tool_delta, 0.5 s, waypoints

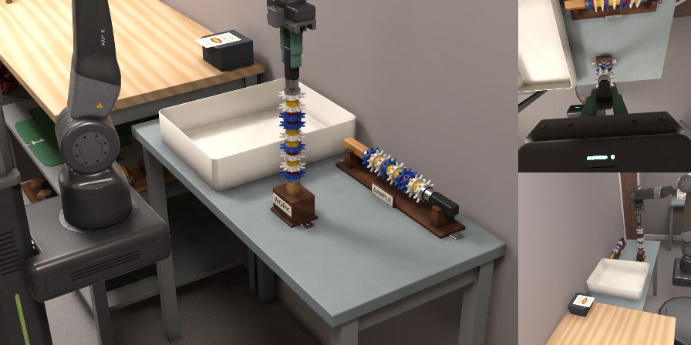R 44 609 1563, 0 100 -1, 50 0 -86, 24. Base. Camera 979, -2 49 87, 100 4 0

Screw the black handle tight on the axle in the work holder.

R500500501500500500516 B500500500
